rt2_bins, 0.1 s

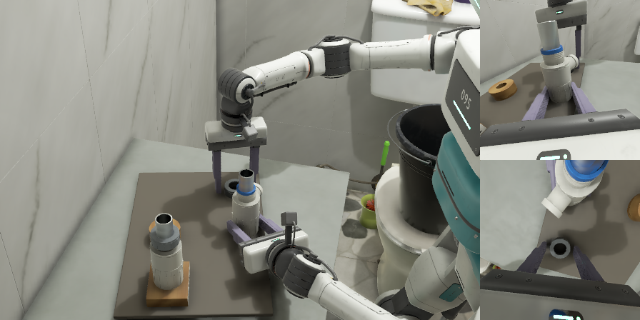R 565 -138 32, 0 0 -100, 98 21 0, 69. L 541 -9 27, 39 -87 -31, -91 -41 0, 54. Base. Camera 558 913 852, 0 -81 -58, -100 -1 2

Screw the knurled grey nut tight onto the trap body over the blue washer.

0 128 128 128 128 128 128 169 128 128 128 128 128 128 168 128 128 128
